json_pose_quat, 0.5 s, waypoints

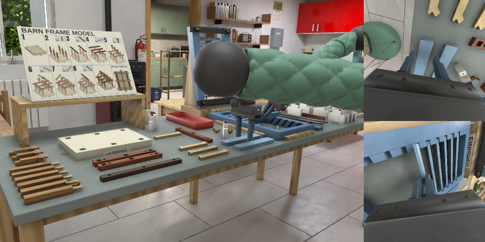R 724 35 75, 58 0 -82, 82 0 58, 7. L 575 335 53, 0 0 -100, 100 1 0, 46. Base. Camera -177 1186 364, 78 -58 -23, -59 -80 3
{"right": {"position": [0.724, 0.035, 0.075], "rotation": [0.214, 0.672, 0.676, 0.214], "gripper": 0.007}, "left": {"position": [0.575, 0.335, 0.053], "rotation": [0.001, -0.702, -0.712, 0.002], "gripper": 0.046}, "base": [0.000, 0.000, 0.000]}

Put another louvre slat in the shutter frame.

{"right": {"position": [0.730, 0.035, 0.064], "rotation": [0.209, 0.671, 0.679, 0.213], "gripper": 0.000}, "left": {"position": [0.575, 0.334, 0.042], "rotation": [0.000, -0.702, -0.712, 0.003]}}
